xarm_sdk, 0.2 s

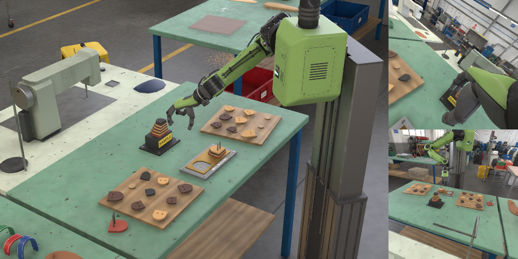R 358 -420 170, 13 -6 -99, 84 -52 14, 62, tips 15 8 124, 24 85 125, 6 85 125, -10 40 66. Base. Camera 767 1537 1283, -20 -85 -49, -97 24 -1
arm.set_servo_cartesian([358.2, -420.3, 170.2, 171.9, -1.2, 58.7])
arm.set_gripper_position(551)
arm.move_thumb(15.3, 7.8, 124.4)
arm.move_index(24.0, 85.0, 125.5)
arm.move_middle(6.2, 85.1, 125.4)
arm.move_ring(-9.9, 39.9, 66.1)
base.move(0.0, 0.0, 0.0)

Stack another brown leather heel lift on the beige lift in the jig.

arm.set_servo_cartesian([396.9, -461.2, 186.3, 169.1, -7.8, 61.4])
arm.set_gripper_position(549)
arm.move_index(24.0, 85.5, 125.5)
arm.move_ring(-9.9, 39.9, 66.2)
